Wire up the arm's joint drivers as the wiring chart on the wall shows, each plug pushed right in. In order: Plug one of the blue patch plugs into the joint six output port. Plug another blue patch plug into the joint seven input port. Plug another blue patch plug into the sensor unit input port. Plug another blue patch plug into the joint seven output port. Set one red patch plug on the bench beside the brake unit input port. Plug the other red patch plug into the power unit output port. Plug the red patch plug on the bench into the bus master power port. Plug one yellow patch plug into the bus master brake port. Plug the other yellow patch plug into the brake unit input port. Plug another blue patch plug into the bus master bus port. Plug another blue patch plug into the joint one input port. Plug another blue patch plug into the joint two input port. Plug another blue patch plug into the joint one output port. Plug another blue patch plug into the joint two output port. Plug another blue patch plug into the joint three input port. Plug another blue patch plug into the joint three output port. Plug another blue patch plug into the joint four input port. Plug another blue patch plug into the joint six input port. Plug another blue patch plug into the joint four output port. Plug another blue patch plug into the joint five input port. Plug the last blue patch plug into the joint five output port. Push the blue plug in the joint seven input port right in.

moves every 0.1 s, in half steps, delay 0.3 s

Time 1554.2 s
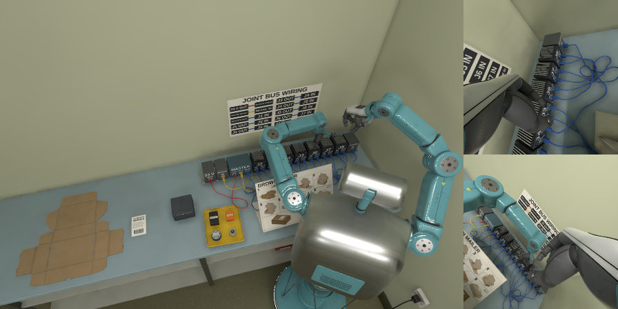C551 R616724462500600500457500590014t515526624i515567626m507543574e679713404 L606811511484595472457468416014t515474624i516432626m507456574e536751474

L557582533525554493500e537544514
L557582533526554491500
L556580535525552488500
L553580533522552486500
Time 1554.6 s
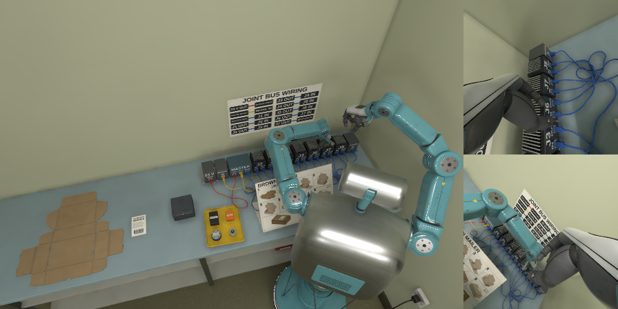C551 R616724462500600500457500590014t515526624i515567626m507543574e679713404 L617826518479597492430479432014t515474624i516432626m507456574e543758477

L542568527516546487500
L531556522513538489500
L520538514509528491500
L510522507505518496500
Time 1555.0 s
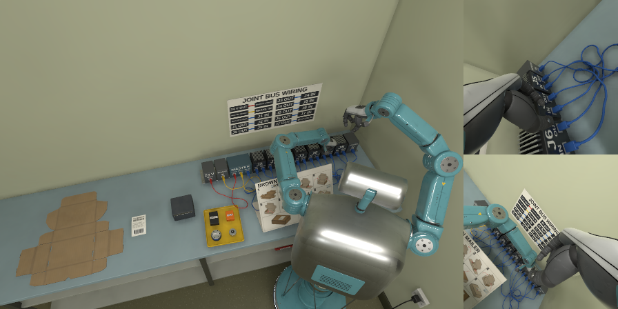C551 R616724462500600500457500590014t515526624i515567626m507543574e679713404 L628843526488598515408494461014t515474624i516432626m507456574e551770479

L503510502504510498500
hold
hold
hold
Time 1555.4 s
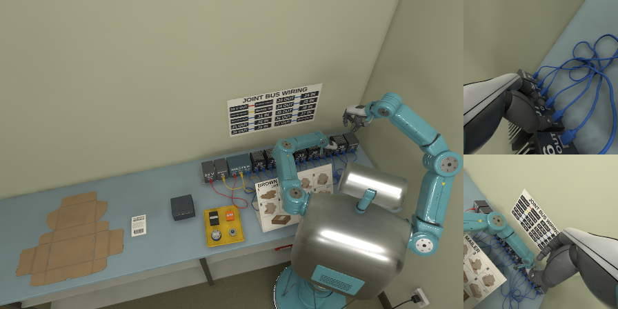C551 R616724462500600500457500590014t515526624i515567626m507543574e679713404 L632850529495598521402500479014t515474624i516432626m507456574e554780479

L500506503
L499514504497500500500
L499526504
L499534509
L500534507
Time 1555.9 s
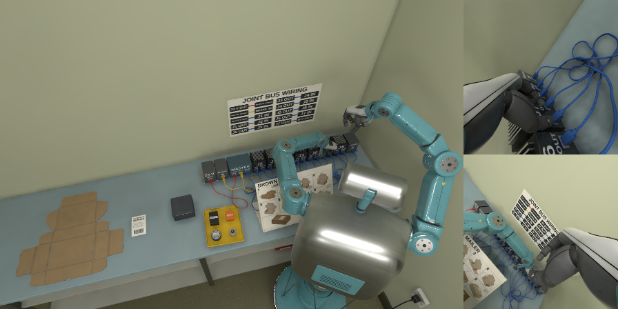C551 R616724462500600500457500590014t515526624i515567626m507543574e679713404 L632851529496597522402500479014t515474624i516432626m507456574e554781478

L501530506
L500526503
L499522502
L498516499
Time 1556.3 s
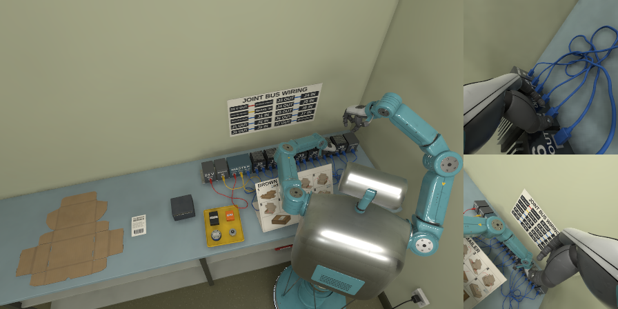C551 R616724462500600500457500590014t515526624i515567626m507543574e679713404 L632857531496598521402500479014t515474624i516432626m507456574e556785478

L500508500
L500504500e504494501
Le503492502
hold
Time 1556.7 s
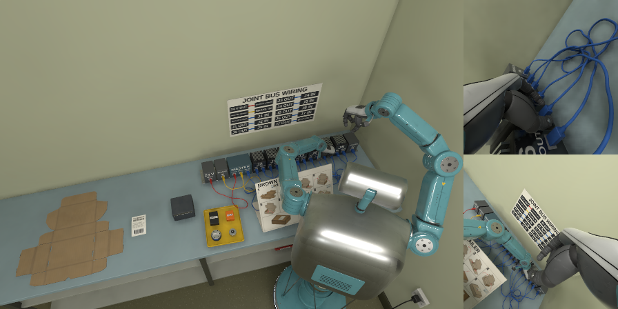C551 R616724462500600500457500590014t515526624i515567626m507543574e679713404 L632862531496598521402500479014t515474624i516432626m507456574e558789477

hold
hold
hold
Lt500496500i500506500
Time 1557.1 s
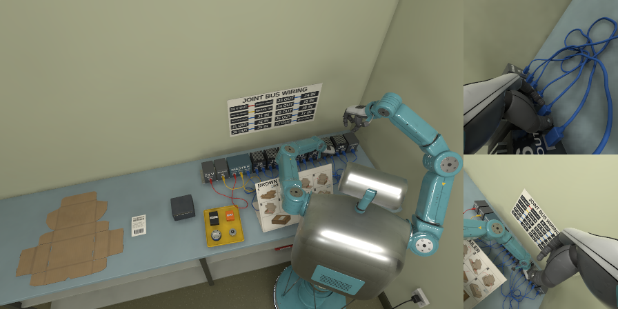C551 R617724462499600500457500590014t515526624i515567626m507543574e679713404 L632862531496598521402500479014t515474624i516432626m507456574e558788477

hold
Lt500496500i500506499
Lt500496500i500507499
hold
Lt500497500i500500501
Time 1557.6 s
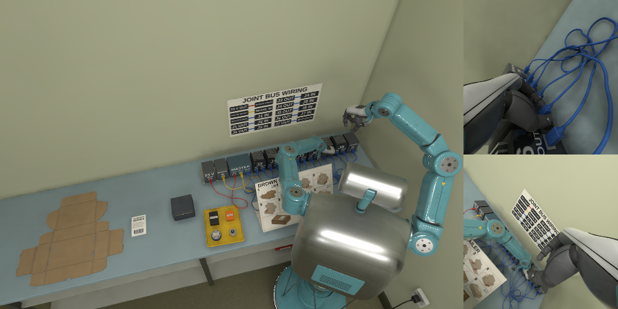C551 R616724462500600500457500590014t515526624i515567626m507543574e679713404 L632862531496598521402500479009t515471624i516437626m507456574e558788477

Li500503499
Lt501491497i502509496m500500498
Lt501485495i503516494m500500497
Lt502483494i503517493
Lm500500497
L500500500i503517494m500500497
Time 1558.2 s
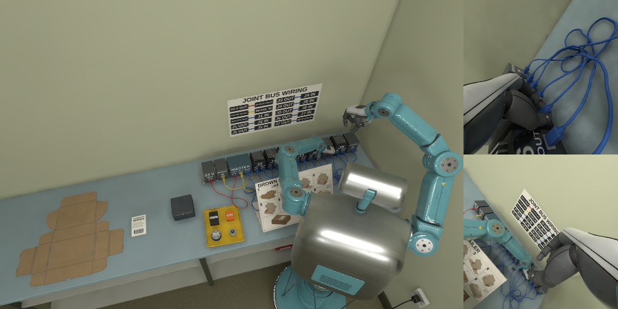C551 R616724462500600500457500590014t515526624i515567626m507543574e679713404 L632862531496598521402500479004t515468624i516441625m507456573e558788477

L499500502500498500500m500500497
L498500503m500500497
L498500503
Lm500500497
hold
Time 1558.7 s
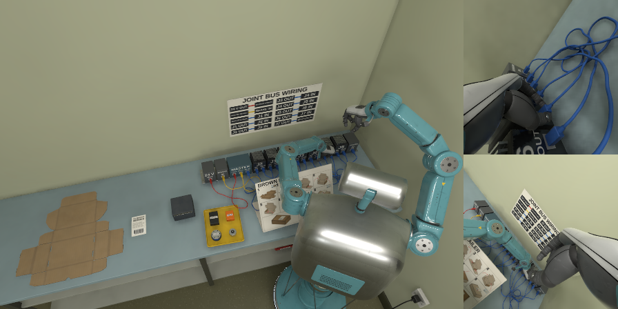C551 R616724462500600500457500590014t515526624i515567626m507543574e679713404 L632862531495598521402500479003t516467624i517442625m507456568e558788477

Lm500500497
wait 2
L499500504m500499499
hold
L501500506502500501500
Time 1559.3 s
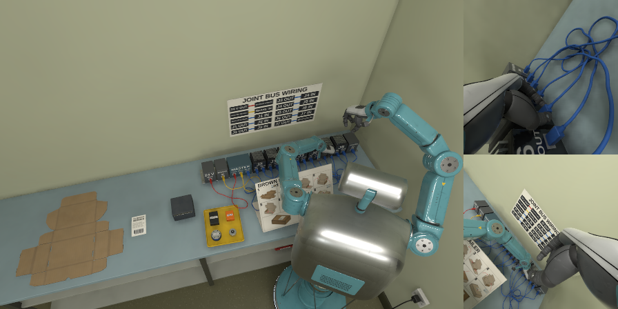C551 R617724462499600500457500590014t515526624i515567626m507543574e679713404 L632862531495598521402500479003t516467624i518442625m507456564e558788477

hold
L498500506
hold
hold
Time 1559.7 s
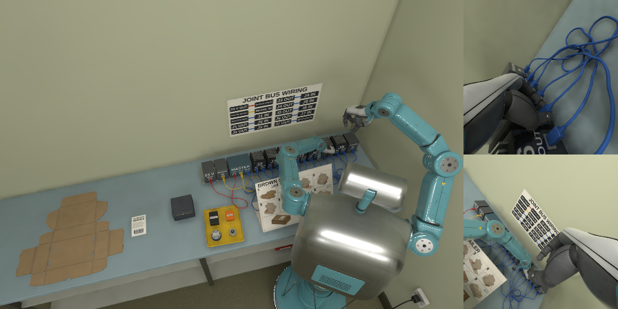C551 R616724462500600500457500590014t515526624i515567626m507543574e679713404 L632862531495598521402500479004t517467624i518442625m507455563e559788477

Lt501473489i503526487
Lt503462480i506536477
L498500506t503461480i506537477
L499500509t504461479i507537477
L495498514
L490498517502498501500
L487500518
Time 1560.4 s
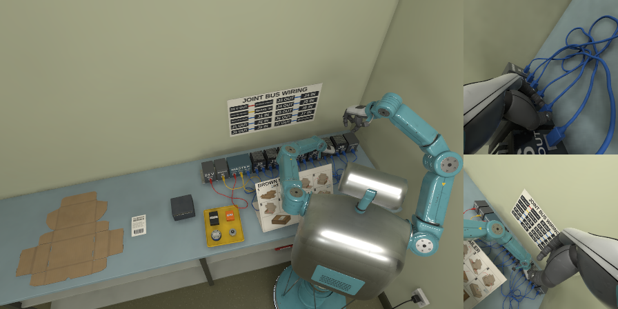C551 R617724462499600500457500590014t515526624i515567626m507543574e679713404 L632862532495598521402500479003t517466624i517443625m507455563e559788477

L486500520
L486500520504498501500
L489500519
L496500509502498501500
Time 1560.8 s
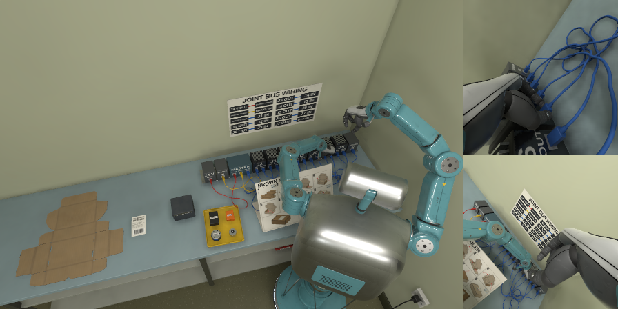C551 R617724462499600500457500590014t515526624i515567626m507543574e679713404 L632862532495598520402499479002t518466624i516442625m507455563e560789477

L503500500500500500500
L503500500
hold
L502500501
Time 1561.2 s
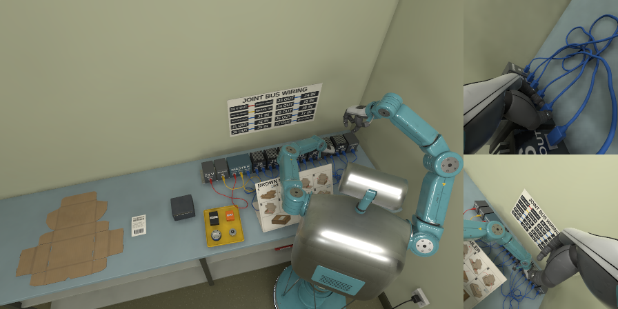C551 R617724462499600500457500590014t515526624i515567626m507543574e679713404 L632862532494598521402499479002t518466624i516442625m507455563e560788477

hold
Lt502470486i506530484
Lt501489496i502511496
Lt500501500i500499500
Lt500501500
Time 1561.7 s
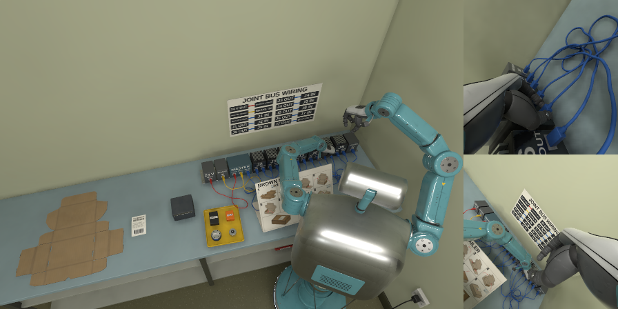C551 R616724462500600500457500590014t515526624i515567626m507543574e679713404 L632862532495598521402499479002t518466624i516442625m507455563e559788477

Lt500501500i500498500
Lt500501500i500498500
Lt499504500i499494500m500500502
Lt498505500i499493500m500500504
Lm500500505
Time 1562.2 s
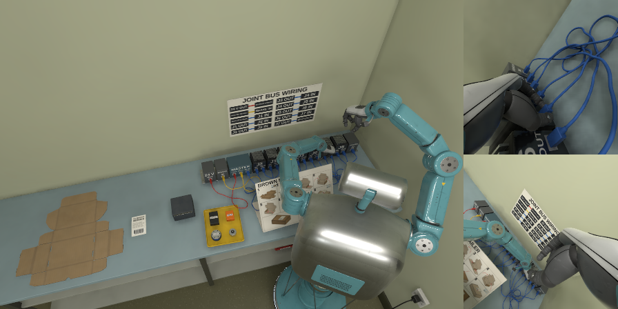C551 R616724462500600500457500590014t515526624i515567626m507543574e679713404 L633862532495598521402499479007t518470624i516440625m507455563e560788477

L500500500t498502500m499501507
L500498500t499500500
L501494498i500498500m499500503
L501488496m500500502
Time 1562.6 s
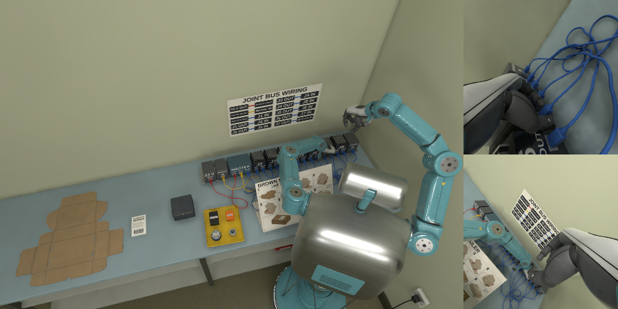C551 R616724462500600500457500590014t515526624i515567626m507543574e679713404 L633862532495598521402499479014t516474624i515434625m507455567e560788477

L500476493498498499500m500500502
L495462489498494499500m500500502
L489444485496486499500m500500502
L478430479492474497500
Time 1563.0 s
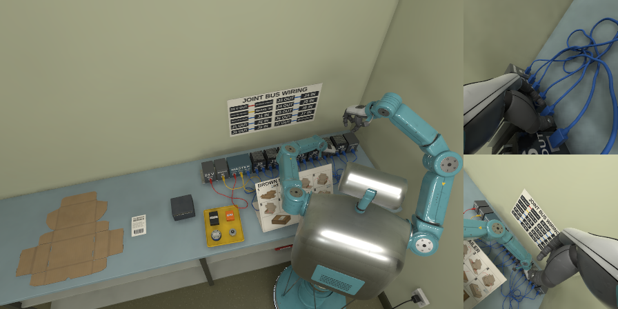C551 R617724462499600500457500590014t515526624i515567626m507543574e679713404 L633860531495598521402499479015t516474624i515432625m506456572e559787477

L464418475489460495500e446422504
L451410473486448495500m500500501
L445402471485442494500
L442402471484440491500
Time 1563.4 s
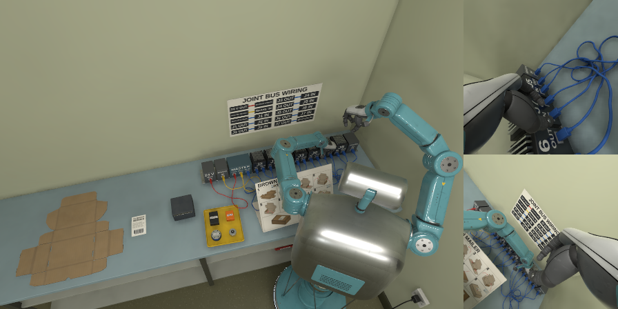C551 R617724462499600500457500590014t515526624i515567626m507543574e679713404 L629847527494598517406500465015t516474624i515432625m506456574e552778479

L445412474488444489500
L453424477490452490500
L467444484492464494500
L481464489495478497500e485478490
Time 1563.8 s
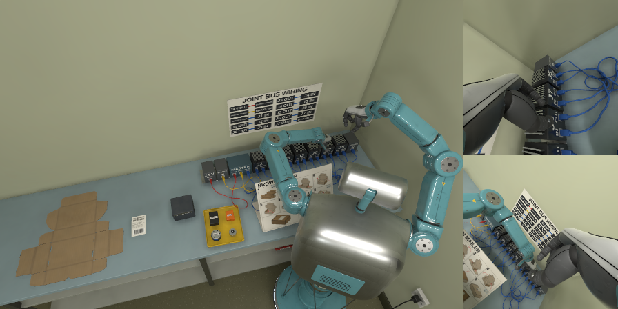C551 R616724462499600500457500590014t515526624i515567626m507543574e679713404 L618827521496600505429500430015t516474624i515432625m506457574e538763477

L492482494497490498500
L497494498497496500500
hold
hold
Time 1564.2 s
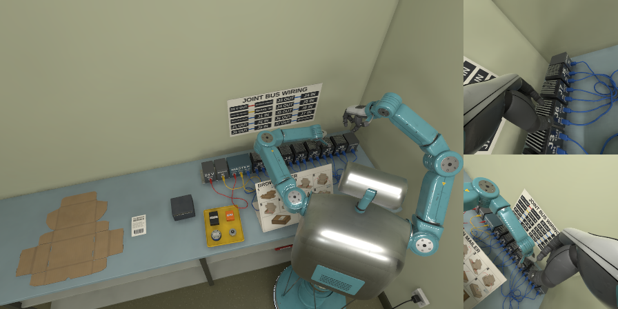C551 R616724462500600500457500590014t515526624i515567626m507543574e679712404 L612816517500600500447501415015t516474624i515432625m506457574e530757473

B499500501
L500500500 B493497511
B483491528
B475487542
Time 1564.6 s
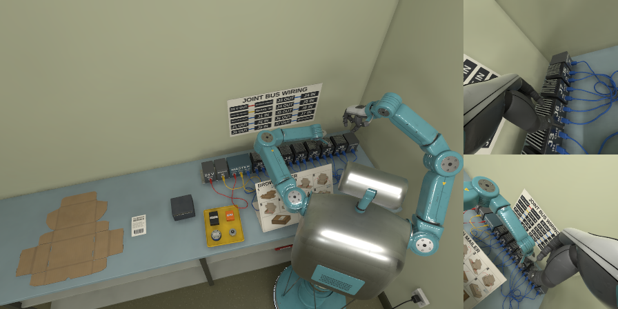C551 R617725462499600500457500590014t515526624i515567626m507543574e679712404 L611816517500600499448499415015t516474624i515432625m506457574e530757473

B474487544
B480490533
B491495515
hold
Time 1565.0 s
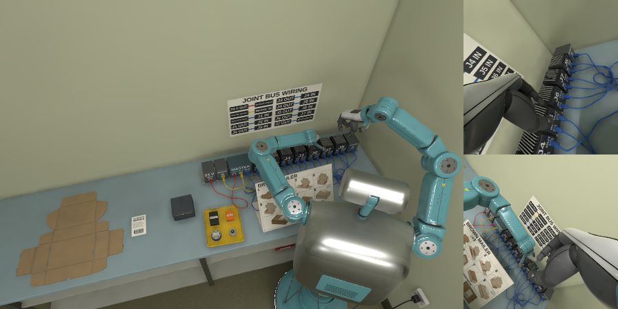C551 R608724454500600500449500586014t515526624i515567626m507543574e676712403 L598816508500600499456499410015t516474624i515432625m506457574e522757460

hold
hold
hold
hold
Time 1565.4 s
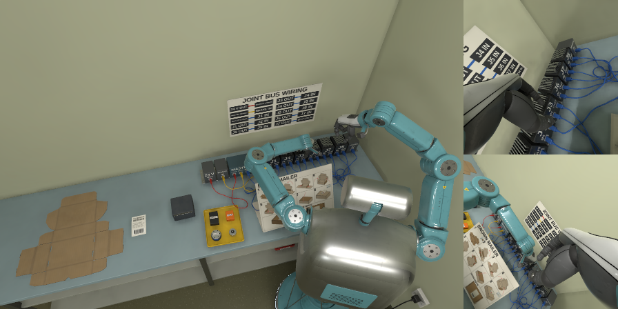C551 R605725450500600500445500584014t515526624i515567626m507543574e675712401 L593816503500600499460499409015t516474624i515432625m506457574e517757448

hold
hold
hold
hold
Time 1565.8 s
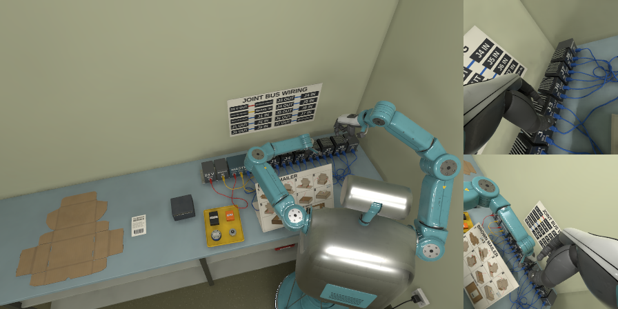C551 R605724450500600500445500584014t515526624i515567626m507543574e675712401 L593816503500600499459499409015t516474624i515432625m506457574e517757449

L494492491496494502500
L488484482492488504500
L480472466487478505500
L470460452479468505500
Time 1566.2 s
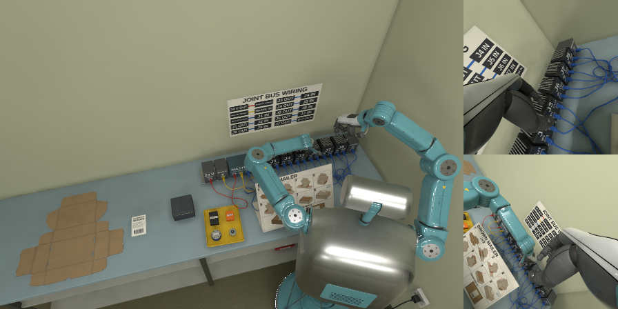C551 R605724450500600500445500584014t515526624i515567626m507543574e675712401 L592816503500600499460499408015t516474624i515432625m506457574e518757449

L459448440473460508500
L452444432468456507500
L453450428470454504500e480466476
L456460430474456502500
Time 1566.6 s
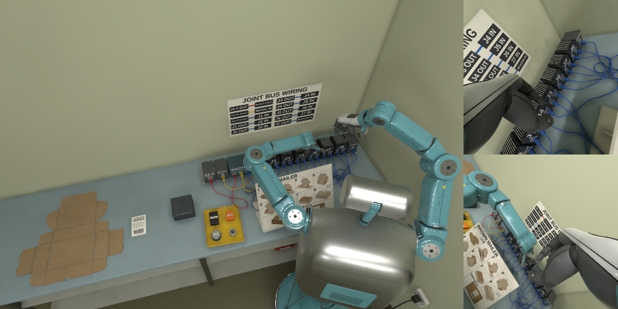C551 R605724450499600500445500584014t515526624i515567626m507543574e675712401 L587809495498599487478487403015t516474624i515432625m506457574e516753447

L463474437483460500500
L470486449490468500500
L479496463494478501500
L489500478497486500500
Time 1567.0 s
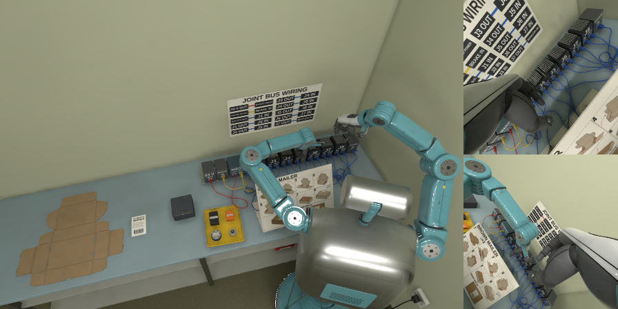C551 R605724450499600500445500584014t515526624i515567626m507543574e675712401 L578799479504595468510468406015t516474624i515432625m506457574e511747442

L495502489
hold
hold
hold
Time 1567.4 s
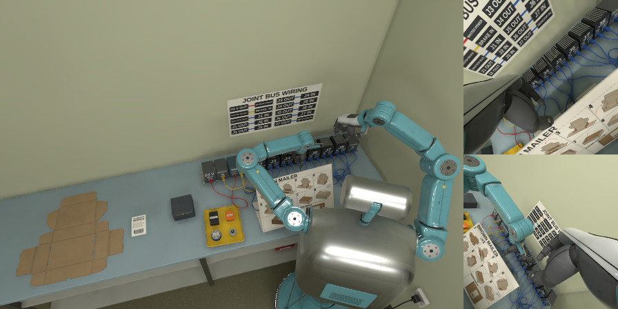C551 R605724450499600500445500584014t515526624i515567626m507543574e675712401 L574798472509594467524465409015t516474624i515432625m506457574e507747439

L501508496
L501518491
L503530485
L505538479498500499500
L507542476
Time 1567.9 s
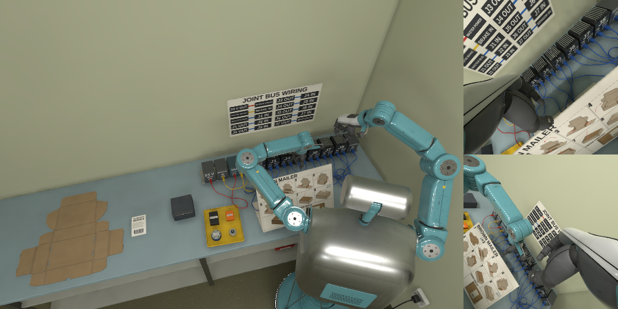C551 R605724450500600500445500584014t515526624i515567626m507543574e675712401 L574799471509594466524465409015t516474624i515432625m506457574e507747439

L506542477
L505534482e500506503
L504524488499498502500e500500503
L502510494e503498502
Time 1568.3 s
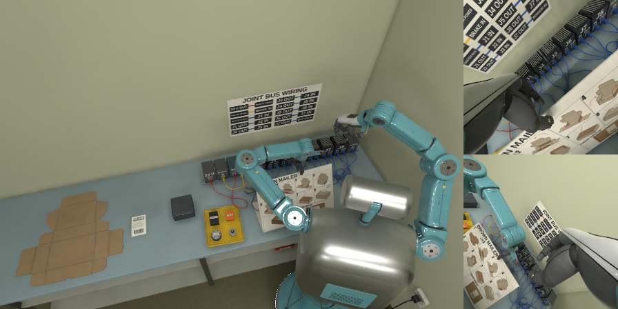C551 R605724450500600500445500584014t515526624i515567626m507543574e675712401 L576807467509593466524464410015t516474624i515432625m506457574e506750440

hold
L500500500
hold
Lt500498500i500501500
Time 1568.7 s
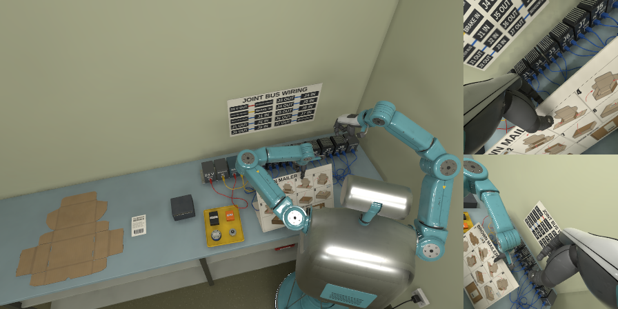C551 R605724450500600500445500584014t515526624i515567626m507543574e675712401 L576812464509593465525464410015t516474624i515432625m506457574e507750440

Lt500496500i500503500
hold
Lt500496500i500503500
Lt500497500i500503500
Lt500497500i500503500
Lt499497500i500503500
Lt499497500i500503500
